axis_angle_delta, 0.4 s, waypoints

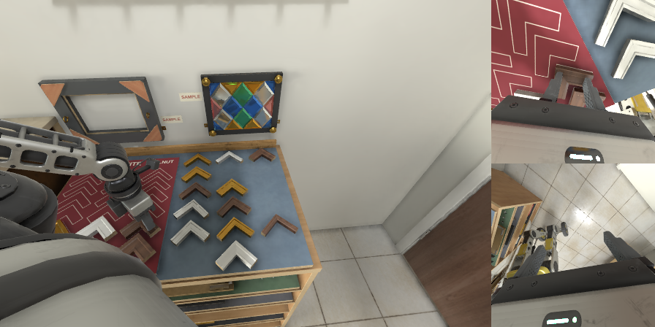R 273 -374 360, 0 0 -100, 0 -100 0, 110. L 205 442 56, 0 0 -100, -8 -100 0, 40. Base. Head 35 43. Camera 108 48 544, 60 42 -68, 57 -82 0

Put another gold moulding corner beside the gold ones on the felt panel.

right position: 0.0 -0.1 0.0
left position: 3.6 -1.6 2.9; rotation: -0.31 -0.95 -0.08 0.2
base: 0.0 0.0 0.0
